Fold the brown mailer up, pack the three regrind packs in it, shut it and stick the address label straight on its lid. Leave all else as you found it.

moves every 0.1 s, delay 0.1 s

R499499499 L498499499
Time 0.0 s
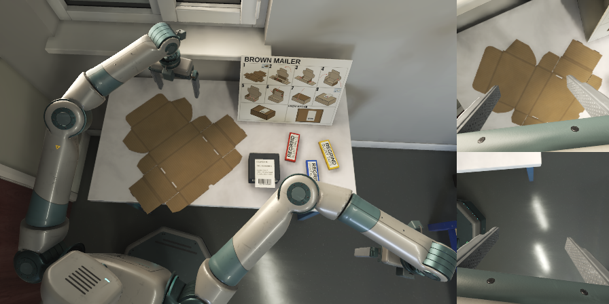C571 R620743244500600500597500474128e546687285 L455731390500600500597500474128e390678336

R499497499 L498498499
R499494499e500498501 L499495499e505499500
R498489499e500492501 L499490498e504494500
R498484499e500487501 L499484498e504488500
R498480499e500482501 L498480498e504483500
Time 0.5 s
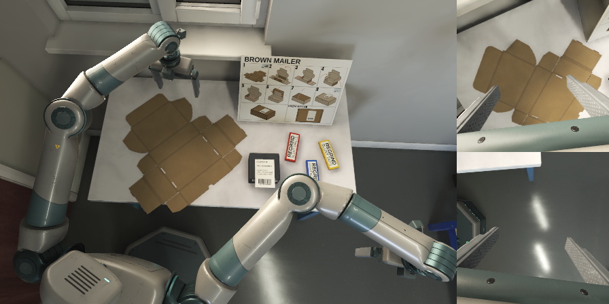C571 R620742244500600500597500474128e546686285 L455730390500600500597500474128e390677336

R499475499e500478501 L498475499e505480500
R499470500e500475500 L498471499e506477500
R499467500e500474500 L499468499e507476499
R499468499e500474500 L499469499e507476499
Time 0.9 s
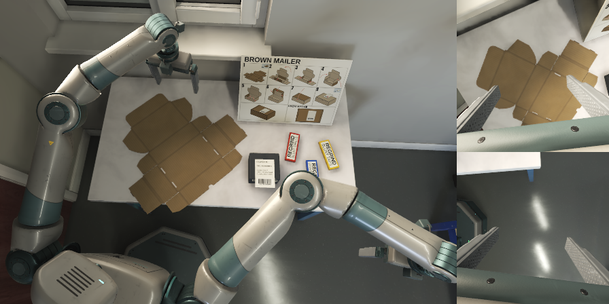C571 R620734244500600500597500474128e546678285 L455722390500600500597500474128e390669336

R499469499e500474500 L498469499e506476499
R498471499e500475500 L498472499e505477500
R498472499e500475501 L498472499e505477500
R498472499e500475501 L498473499e505477500
